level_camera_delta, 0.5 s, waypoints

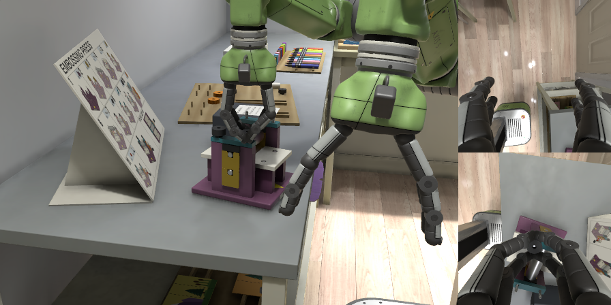R 32 294 846, 0 100 0, -100 0 9, 0, tips 19 -3 144, 18 4 145, -18 2 145, -18 -5 147. L 138 260 487, -13 97 -21, -96 -7 28, 126, tips 18 74 147, 18 -74 147, -18 -74 147, -18 74 147. Base. Camera 1229, 0 36 93, 100 0 0

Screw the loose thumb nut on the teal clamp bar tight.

R501499500500500500513t499488503i500509502m500513503r500490500 L500500500 B500500500
